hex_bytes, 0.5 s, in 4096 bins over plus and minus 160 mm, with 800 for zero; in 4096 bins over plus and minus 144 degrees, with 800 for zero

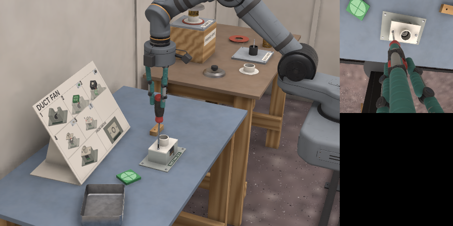R -22 728 1522, 0 100 0, -48 0 88, 31. Base. Camera 1792, 1 45 89, 100 -2 0

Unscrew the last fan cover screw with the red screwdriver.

8248058037FA803B73FFB800800800
